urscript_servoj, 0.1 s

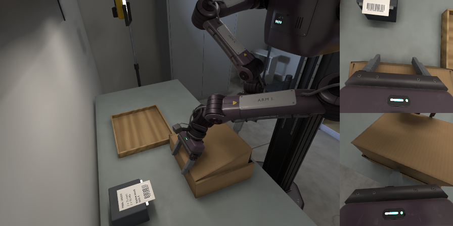R joints 84 -4 -133 107 -38 -52 -18, 353 75 112, 51 28 -81, 48 -88 0, 0. L joints 51 25 -78 70 -39 -44 -73, 610 99 81, 49 1 -87, 1 -100 0, 90. Torso joints 900. Base. Camera 775 568 647, -24 -79 -56, -94 33 -6
servoj([1.4632, -0.0685, -2.3285, 1.8672, -0.6680, -0.9153, -0.3210]) # right
rq_move(255) # right
servoj([0.8981, 0.4279, -1.3602, 1.2272, -0.6737, -0.7725, -1.2757]) # left
rq_move(46) # left
set_torso([0.900])
set_base([0.000, 0.000, 0.0000])

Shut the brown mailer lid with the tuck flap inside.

servoj([1.4347, -0.0555, -2.3126, 1.8720, -0.6905, -0.9439, -0.3288]) # right
rq_move(254) # right
servoj([0.8971, 0.4285, -1.3594, 1.2286, -0.6758, -0.7736, -1.2734]) # left
set_base([0.000, 0.000, 0.0001])
